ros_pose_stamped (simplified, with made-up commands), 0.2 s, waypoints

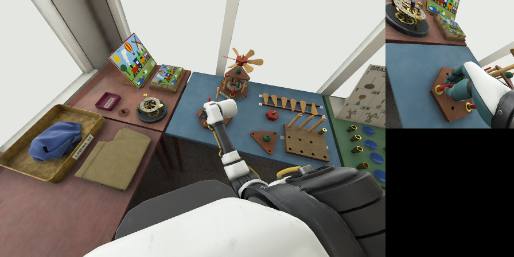R 507 -266 82, 6 0 -100, 100 4 6, 3, tips 14 37 124, 23 56 125, 6 55 125, -10 43 56, -22 42 51. Base. Camera 58 -26 732, 52 -18 -83, -32 -95 0
pose: {position: {x: 0.5068, y: -0.2662, z: 0.0823}, orientation: {x: 0.691, y: 0.722, z: 0.020, w: 0.020}}
gripper: {position: 0.0034}
thumb: {thumb_x: 0.0143, thumb_y: 0.0370, thumb_z: 0.1240}
index: {index_x: 0.0234, index_y: 0.0559, index_z: 0.1246}
middle: {middle_x: 0.0061, middle_y: 0.0549, middle_z: 0.1252}
ring: {ring_x: -0.0100, ring_y: 0.0433, ring_z: 0.0557}
little: {little_x: -0.0218, little_y: 0.0415, little_z: 0.0508}
base: {forward: 0.0000, left: 0.0000, turn_left: 0.000}

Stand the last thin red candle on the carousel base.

pose: {position: {x: 0.5067, y: -0.2662, z: 0.0820}, orientation: {x: 0.691, y: 0.722, z: 0.020, w: 0.019}}
gripper: {position: 0.0051}
thumb: {thumb_x: 0.0143, thumb_y: 0.0349, thumb_z: 0.1240}
index: {index_x: 0.0234, index_y: 0.0578, index_z: 0.1246}
middle: {middle_x: 0.0061, middle_y: 0.0569, middle_z: 0.1252}
ring: {ring_x: -0.0101, ring_y: 0.0435, ring_z: 0.0555}
little: {little_x: -0.0214, little_y: 0.0415, little_z: 0.0508}
base: {forward: -0.0001, left: -0.0001, turn_left: 0.000}
